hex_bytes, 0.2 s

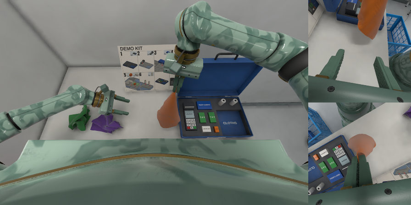R 83 378 250, -6 97 -25, -97 0 25, 2. L -138 550 254, 82 58 1, 2 0 -100, 58. Base. Head 0 63. Camera 740, 0 89 45, 100 0 0

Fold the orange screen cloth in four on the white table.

81280080587B80662AFF380080080080080080078C800800800800800
